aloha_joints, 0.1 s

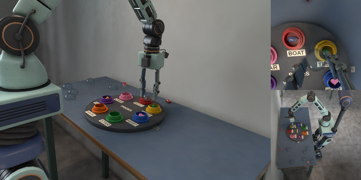R joints 14 35 5 107 -4 38 -17, 501 -86 92, 0 1 -100, 17 -98 -1, 50. Torso joints 416. Base. Camera -154 -673 412, 66 68 -33, 73 -69 4
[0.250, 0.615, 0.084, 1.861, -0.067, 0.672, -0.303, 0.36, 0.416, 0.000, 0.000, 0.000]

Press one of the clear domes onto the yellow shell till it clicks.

[0.290, 0.646, 0.076, 1.832, -0.070, 0.664, -0.338, 0.30, 0.416, 0.000, 0.000, 0.000]
